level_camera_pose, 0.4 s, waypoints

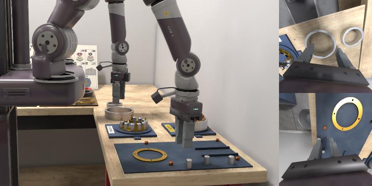R 138 317 918, 0 100 1, -42 -1 91, 28. L -80 309 1442, 0 100 0, 22 0 97, 73. Base. Camera 390, 1 19 98, 100 -4 0
R535579479500600501458499591028 L480577610500600500522500597073 B500500500

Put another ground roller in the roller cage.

R537585473501600500456501590028
